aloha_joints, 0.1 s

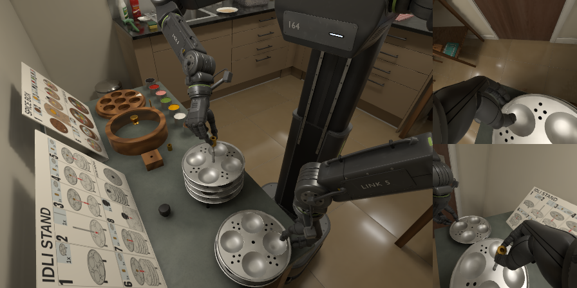R joints 69 55 -104 123 31 -35 82, 417 -81 201, -14 38 -91, 94 34 0, 7, tips 13 25 105, 13 50 106, 5 38 53, -9 36 47, -18 35 43. L joints 77 39 -129 97 71 -49 -157, 427 205 54, 38 -39 -84, 59 -60 54, 26, tips 12 -20 104, 19 -58 105, 5 -59 105, -8 -33 55, -18 -33 50. Torso joints 921. Base. Camera 746 297 632, -50 -55 -67, -72 69 -2
[1.339, 0.687, -2.244, 1.687, 1.240, -0.863, -2.747, 0.32, 0.012, -0.020, 0.104, 0.019, -0.058, 0.105, 0.005, -0.059, 0.105, -0.008, -0.033, 0.055, -0.018, -0.033, 0.050, 1.198, 0.967, -1.809, 2.149, 0.537, -0.615, 1.423, 0.08, 0.013, 0.025, 0.105, 0.013, 0.050, 0.106, 0.005, 0.038, 0.053, -0.009, 0.036, 0.047, -0.018, 0.035, 0.043, 0.921, 0.000, 0.000, 0.000]

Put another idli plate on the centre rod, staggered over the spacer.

[1.339, 0.684, -2.243, 1.688, 1.240, -0.865, -2.743, 0.32, 0.012, -0.020, 0.104, 0.019, -0.058, 0.105, 0.005, -0.059, 0.105, -0.008, -0.033, 0.055, -0.017, -0.033, 0.049, 1.199, 0.970, -1.811, 2.146, 0.540, -0.610, 1.419, 0.00, 0.015, 0.038, 0.101, 0.015, 0.037, 0.101, 0.005, 0.038, 0.053, -0.009, 0.036, 0.046, -0.018, 0.035, 0.043, 0.921, 0.000, 0.000, 0.000]
